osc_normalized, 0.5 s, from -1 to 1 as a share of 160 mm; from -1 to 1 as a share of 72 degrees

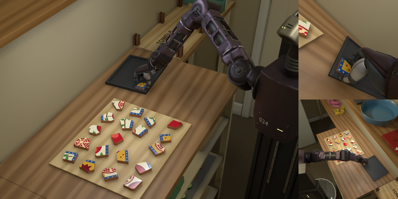R 73 -658 28, 0 0 -100, 21 -98 0, 27, tips 13 13 104, 13 67 106, 5 38 53, -8 36 47, -19 35 43. Base. Camera 1179 465 1138, -57 -56 -60, -70 71 1

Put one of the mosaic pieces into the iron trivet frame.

[0.000, -0.003, 0.091, 0.000, 0.000, 0.000, 0.28, -0.001, -0.001, -0.001, 0.000, 0.000, 0.000, 0.000, -0.006, 0.032, 0.000, -0.010, 0.017, 0.004, -0.010, 0.025, 0.000, 0.000, 0.000]
